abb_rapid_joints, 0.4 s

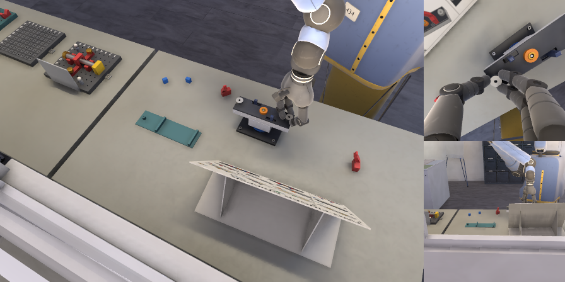R joints 133 11 -118 120 -53 27 -56, 575 76 970, 1 0 -100, -27 -96 0, 13, tips 0 -19 176, 15 17 177, -15 16 178. Torso joints 554. Base. Camera 1088 376 1746, -29 -44 -85, -77 64 -6
MoveAbsJ [133.2,10.7,-117.6,120.4,-53.1,27.4,-56.1], vmax, fine, tool0;
g_MoveTo 12.8;
Set_thumb [0.0,-18.8,176.4];
Set_index [15.2,16.9,177.5];
Set_middle [-15.2,16.2,177.6];
Set_torso [553.7];
Set_base [0.0,0.0,0.0];

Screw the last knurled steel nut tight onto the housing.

MoveAbsJ [130.1,12.0,-114.1,119.9,-58.2,26.4,-13.2], vmax, fine, tool0;
g_MoveTo 0.0;
Set_thumb [0.0,-7.8,172.2];
Set_index [15.2,9.3,174.7];
Set_middle [-15.2,7.8,174.7];
